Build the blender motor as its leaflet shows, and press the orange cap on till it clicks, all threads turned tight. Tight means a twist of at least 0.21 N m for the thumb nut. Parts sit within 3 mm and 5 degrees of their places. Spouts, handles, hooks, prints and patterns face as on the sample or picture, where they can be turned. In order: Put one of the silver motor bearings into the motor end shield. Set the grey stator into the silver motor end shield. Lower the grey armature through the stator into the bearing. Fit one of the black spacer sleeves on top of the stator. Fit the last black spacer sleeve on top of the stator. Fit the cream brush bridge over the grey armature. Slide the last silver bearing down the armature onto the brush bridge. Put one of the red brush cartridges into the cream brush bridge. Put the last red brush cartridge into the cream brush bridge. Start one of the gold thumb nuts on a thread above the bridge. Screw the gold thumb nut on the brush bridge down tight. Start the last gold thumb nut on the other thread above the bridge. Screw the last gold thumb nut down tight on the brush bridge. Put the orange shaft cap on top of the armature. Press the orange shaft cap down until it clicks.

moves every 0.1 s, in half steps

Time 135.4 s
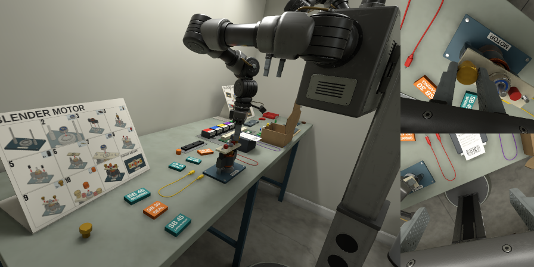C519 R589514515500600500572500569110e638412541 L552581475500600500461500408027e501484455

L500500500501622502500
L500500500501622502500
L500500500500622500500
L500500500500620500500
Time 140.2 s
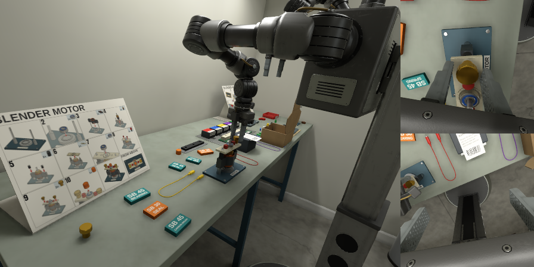C519 R589514515500600500572500569110e638412541 L552581475500600500561500421038e501486455

L500500500500424500500
L502500499500456500500
hold
hold
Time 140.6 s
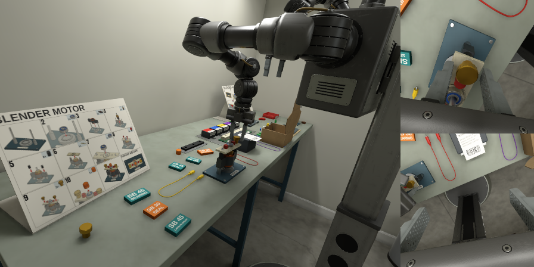C519 R589514515500600500572500569110e638412541 L552581475500600500590500456038e501487455

hold
L500500500500502500462
hold
L500500500500500500500
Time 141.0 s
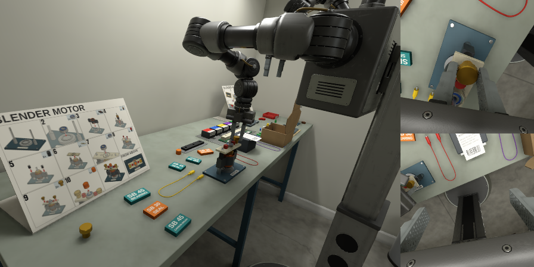C519 R589514515500600500572500569110e638412541 L552581475500600500589500455027e501487455

hold
L500500500500508500500
L500500500500522500500e498492501
L500500500500550500500
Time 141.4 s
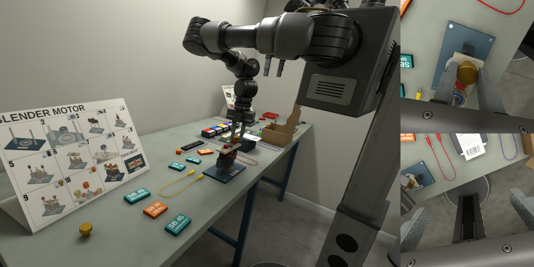C519 R589514515500600500572500569110e638412541 L552581475500600500587500450027e501486455

L500500500500584500500
L500500500500610500500
Re502500499 L500500500500620500500e501492504
L500500500500622500500
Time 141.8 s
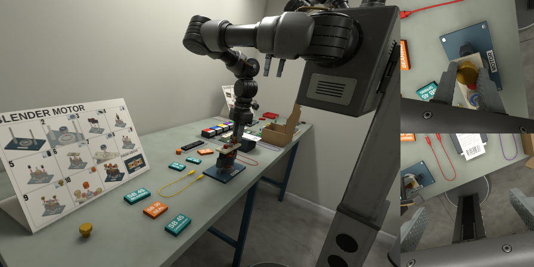C519 R589514515500600500572500569110e638411541 L552581475500600500529500404027e501485455

L500500500500622500500
L500500500500622500500
L500500500500622500500
L500500500500622500500e502490506
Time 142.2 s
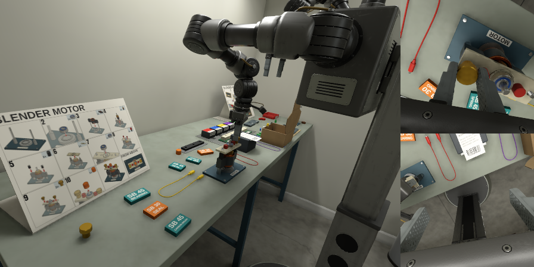C519 R589514515500600500572500569110e638411541 L552581475500600500451500413027e501485455

L500500500500622500500
L500500500500622500500
L500500500500620500500
L500500500500622500500
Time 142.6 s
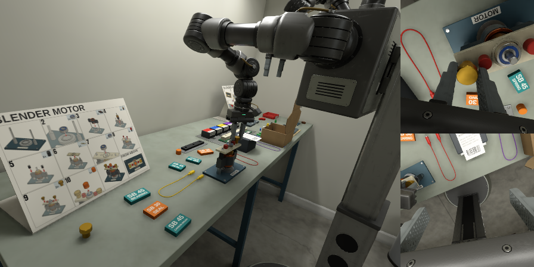C519 R589514515500600500572500569110e639412541 L552581474500600500403500475027e502483456

L501500502500620500500e505490507
L501500502500622500500
L501500502500620500500
L501500502502622499500
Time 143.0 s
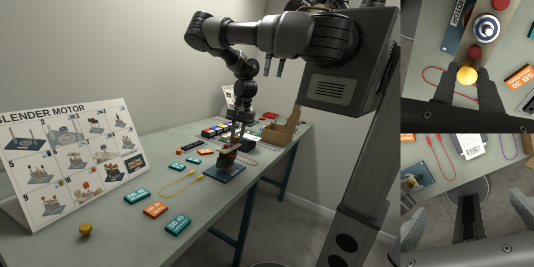C519 R589514515500600500572500569110e638412541 L552582474500600500410500544027e502482457

L501500502502624499500e504494505
L503500501502622499500
L503500501500620500500
L503500501500620500500
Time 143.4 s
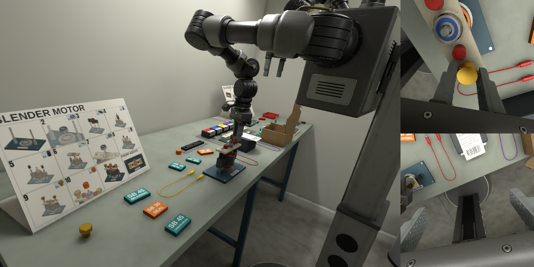C519 R589514515500600500572500569110e638412541 L552582475500600500470500596027e503481457

L502500499500622500500
L500500500500624500500e503494503
L500500500500624500500
L500500500500612500500
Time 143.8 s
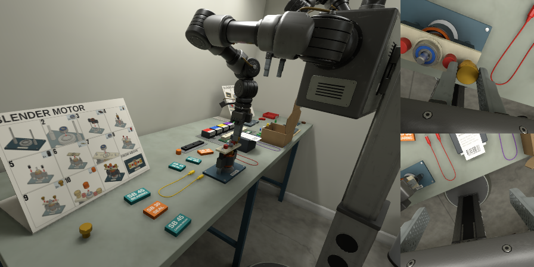C519 R589514515500600500572500569110e639412541 L552582474500600500556500583028e503480458

L500500500500590500500e501490502
L499500503500560500500
L501500502500530500500
L500500500500510500500
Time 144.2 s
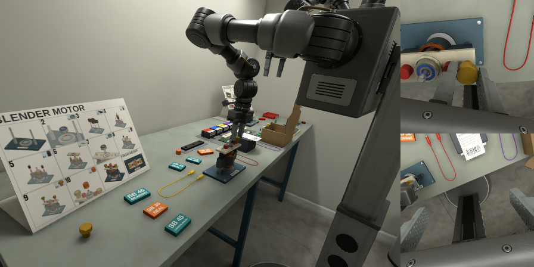C519 R589514515500600500572500569110e638412541 L552582475500600500581500559027e504479458

hold
hold
L500500500500502500514
hold
hold
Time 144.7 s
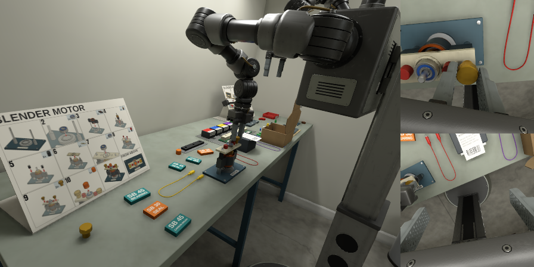C519 R589514515500600500572500569110e639412541 L552582475500600500581500558035e504479458

hold
hold
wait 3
L502486499500500500507
L499470498
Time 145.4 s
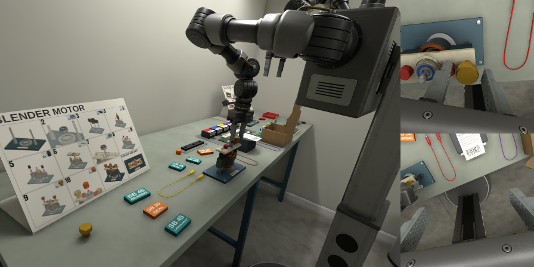C519 R589514515500600500572500569110e639412541 L552581475500600500581500558041e504478458

L488452485500492500500
L473444470500482500500
L448450445500470500500
L430464424500462500500
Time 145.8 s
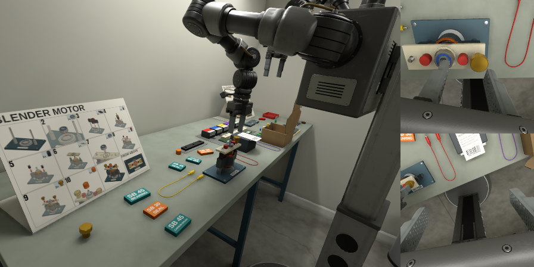C519 R589514515500600500572500569110e639412541 L548572471500600500577500564048e499470450

L418484410500454500500e437482377
L416498406500446500500e441494366
L417506408500440500500
L418512412500436500500e455530340
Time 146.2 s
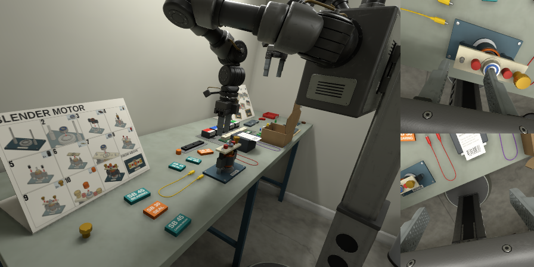C519 R589514515500600500572500569110e638412541 L531570452500600501548500588048e487468425

L418514410500432500500e468538330
L417518408498428501500e481534331
L417518408500426500500e500532335
L418520410500422500500e513534340
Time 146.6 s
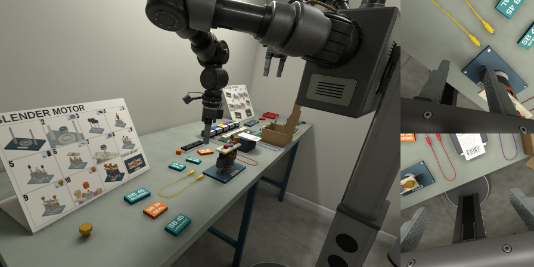C519 R589514515500600500572500569110e639412541 L517572437500600500509500600048e483475391

L418524412500420500500
L418524412498420501500
L418526410498418501500
L420526411498418501500
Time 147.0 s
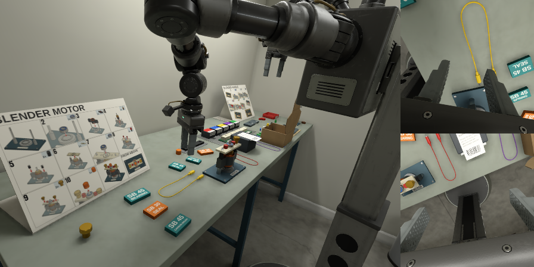C519 R589514515500600500572500569110e638412541 L499578417501600500450500587048e489481364

L418526412501420502500
L418526412501420502500
L418526412500422500500
L418526412498422501500
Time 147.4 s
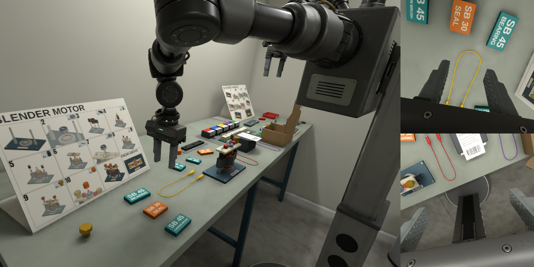C519 R589514515500600500572500569110e638412541 L483583400501600501412500548048e497485348

L419526414498428501500
L419528414499430503500
L419530414501434502500
L418530412501438502500
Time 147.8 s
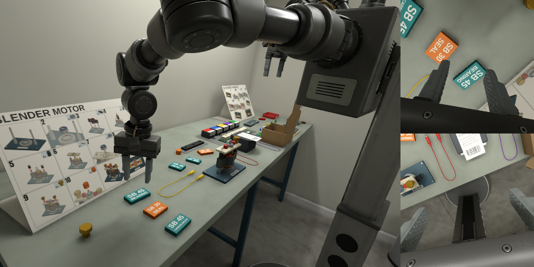C519 R589514515500600500572500569110e638412541 L467589383500600500400500502048e500486343

L421530413498444501500
L422534415498450501500
L426536420498458501500
L432534430501468502500
